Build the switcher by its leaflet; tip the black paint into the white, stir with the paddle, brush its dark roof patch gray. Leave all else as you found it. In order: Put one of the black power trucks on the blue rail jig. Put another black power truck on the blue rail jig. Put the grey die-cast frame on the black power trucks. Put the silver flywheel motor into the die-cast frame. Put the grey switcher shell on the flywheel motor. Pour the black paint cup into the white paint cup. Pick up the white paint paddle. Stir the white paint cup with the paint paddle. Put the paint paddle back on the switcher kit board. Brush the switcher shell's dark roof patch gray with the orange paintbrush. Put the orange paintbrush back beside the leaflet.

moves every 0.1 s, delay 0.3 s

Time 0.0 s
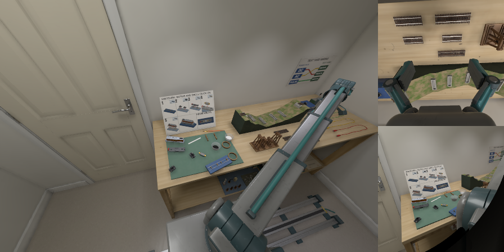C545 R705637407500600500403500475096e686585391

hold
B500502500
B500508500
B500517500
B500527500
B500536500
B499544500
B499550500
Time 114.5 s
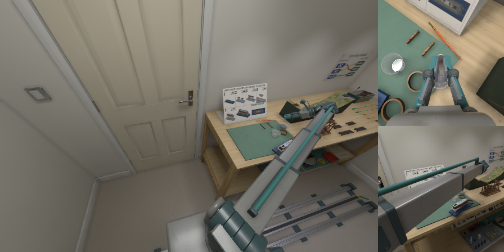C545 R693661439440567543558500581008e708623399

R510500522
R497500522
R487500506
R484500488
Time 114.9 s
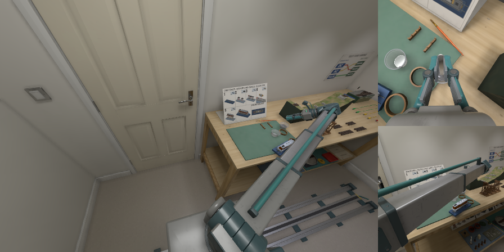C545 R697661440440567543558500581008e712623400

R494500477
R505500477
R513500494
R513500512
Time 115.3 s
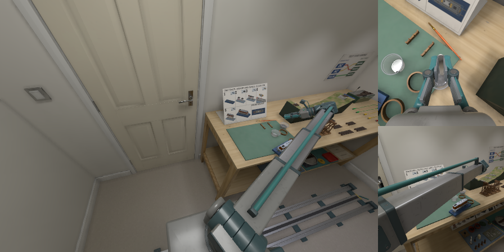C545 R694661439440567543558500581008e708623399

R503500524
R492500524
R486500507
R489499488
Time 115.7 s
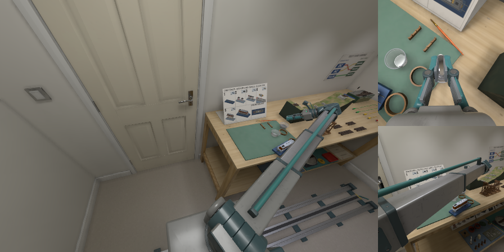C545 R697661440440567543558500581008e712623400

R500500476
R512500476
R515500492
R510500510
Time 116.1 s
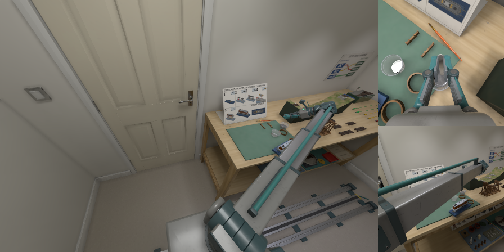C545 R694661439440567543558500581008e708623399

R498500518
R490500516
R489500508
hold
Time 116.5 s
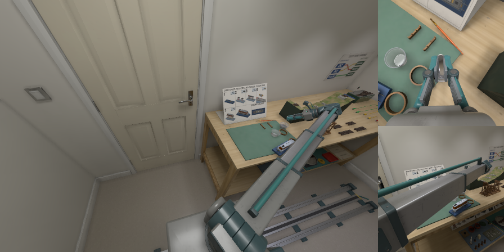C545 R697661439440567543558500581008e712623399

hold
hold
hold
hold
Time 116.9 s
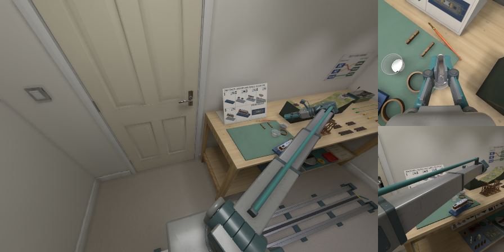C545 R694661441440567543558500581008e709623401

hold
hold
R499500495
R499500489
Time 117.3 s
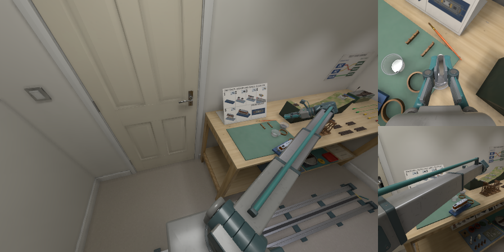C545 R694661441440567543558500581008e709623401

R506500483
R515500482
R515500494
R508500509
